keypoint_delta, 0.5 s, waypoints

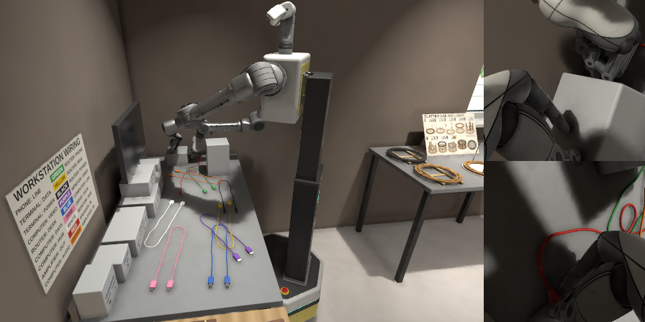R -333 740 1681, -62 68 39, 15 59 -79, 0, tips 17 41 134, 18 62 136, 7 49 68, -11 47 60. L -426 675 1618, -36 92 14, -34 1 -94, 11, tips 16 -32 134, 16 -72 136, 7 -47 80, -11 -44 71. Base. Camera 776, 1 42 91, 100 -1 0

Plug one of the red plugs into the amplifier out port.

R502501500499498503500503496t502519493i503479492m500500499r500500499 L499505498502501502499501494t500502500i502507498m500500500r500500500
